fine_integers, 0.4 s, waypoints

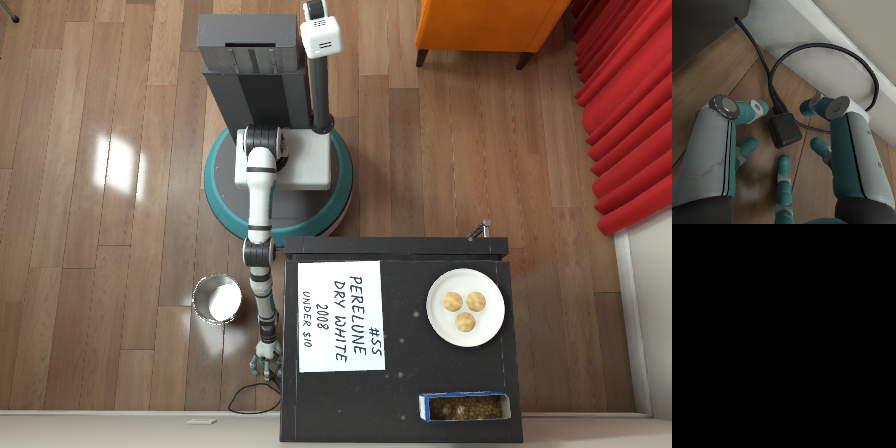R 781 -28 40, 80 -3 -60, -22 -94 -25, 71, tips 0 -43 147, 41 -13 147, 25 35 146, -25 35 146, -41 -13 146. Camera 775 239 2324, -26 0 -97, 0 100 0
78149,-2833,4011,-26631,4676,-13382,7053,0,-4310,14685,4095,-1316,14706,2548,3521,14634,-2527,3507,14624,-4102,-1346,14608

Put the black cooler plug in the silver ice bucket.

79022,-2818,3313,-26633,4669,-13382,3844,0,-2866,14256,2111,-684,14074,1390,1918,14077,-1379,1977,14098,-2281,-732,14100
